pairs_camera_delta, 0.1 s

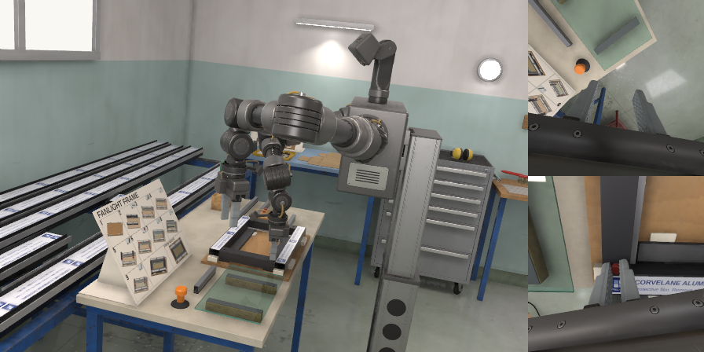R 31 278 1763, -11 96 25, 0 -26 97, 12. L -95 116 1370, -11 96 25, 46 27 -85, 50. Base. Camera 1593, 11 -96 -25

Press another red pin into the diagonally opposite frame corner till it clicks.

R: position x=+0 y=+1 z=+0 rotation rx=-0.4 ry=+0.0 rz=-0.3 grip=+15 | L: position x=-1 y=+0 z=+0 | base forward=+0 left=+0 turn_left=+0.0
